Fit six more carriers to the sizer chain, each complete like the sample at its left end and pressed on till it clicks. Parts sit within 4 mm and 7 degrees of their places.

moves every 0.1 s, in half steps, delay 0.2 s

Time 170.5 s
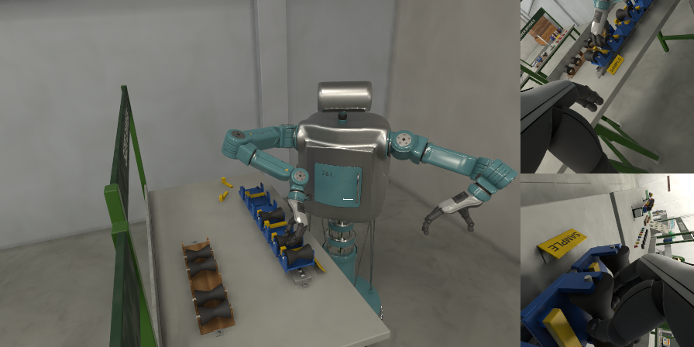C525 R515690521450585481536500407028t516525624i521567626m504569626e469620580 L637665490500600500600500497096t515522618i521385619m505385620e692643543

hold
hold
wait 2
R500464500e499470509
R493430500501500498500t500498500i500502500m500502500e495452521
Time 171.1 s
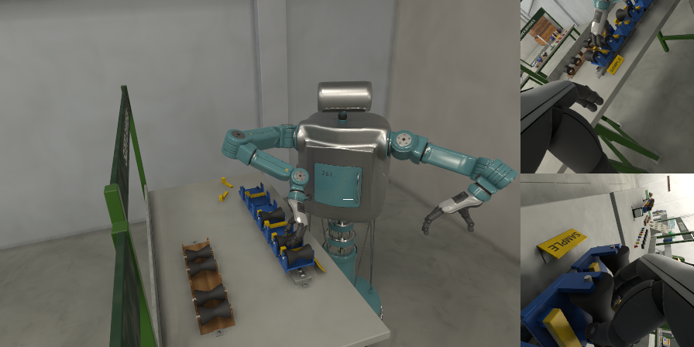C525 R515690521450585481536500407036t515521624i521572625m504572626e469620580 L637665490500600500600500497096t515522618i521385619m505385620e692643543

R462424502503502492500t500495500i500505500m500505500e467454553 Le500500500
R424444502505502486500e444474581
R391468500507502480500
R376492501508502479500
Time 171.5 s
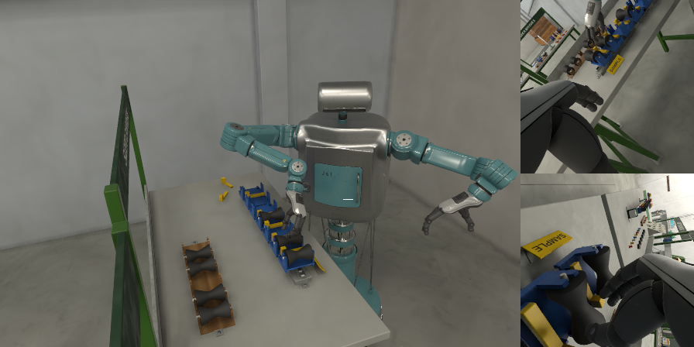C525 R513680522452586482535500406040t515520624i521574625m504574626e466613586 L637665490500600500600500497096t515522618i521385619m505385620e692643543

R371508501508502479500
R373518502508502479500e463526579
R373524502509502477500e472524566
R372526503508500479500e480524548
